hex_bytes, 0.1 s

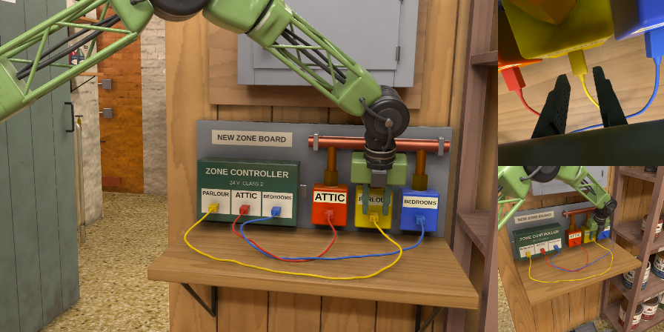R 283 290 1092, 7 94 33, 98 0 -19, 32. Base. Camera 365, 0 17 99, 100 -1 0

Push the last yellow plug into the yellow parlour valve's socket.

793800726800800800B1B800800800
